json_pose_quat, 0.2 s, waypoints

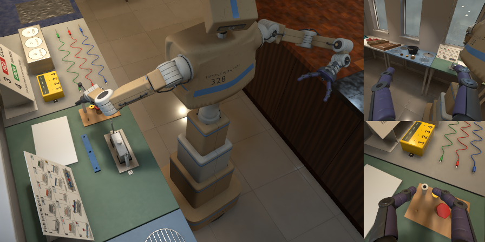R -464 -542 132, -66 -13 -74, -19 98 0, 34, tips 0 -25 146, 0 25 146. L 347 301 449, 17 -98 -14, -96 -20 19, 126, tips 0 75 146, 0 -74 147. Base. Camera 864 -828 1528, -50 37 -78, 57 82 3
{"right": {"position": [-0.464, -0.542, 0.132], "rotation": [0.357, 0.090, -0.929, 0.034], "gripper": 0.034, "thumb": [0.000, -0.025, 0.146], "index": [0.000, 0.025, 0.146]}, "left": {"position": [0.347, 0.301, 0.449], "rotation": [0.468, 0.622, -0.426, 0.461], "gripper": 0.126, "thumb": [0.000, 0.075, 0.146], "index": [0.000, -0.074, 0.147]}, "base": [0.000, 0.000, 0.000]}

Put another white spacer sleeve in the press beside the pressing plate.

{"right": {"position": [-0.469, -0.544, 0.116], "thumb": [0.000, -0.026, 0.146]}, "left": {"rotation": [0.468, 0.623, -0.426, 0.460]}}
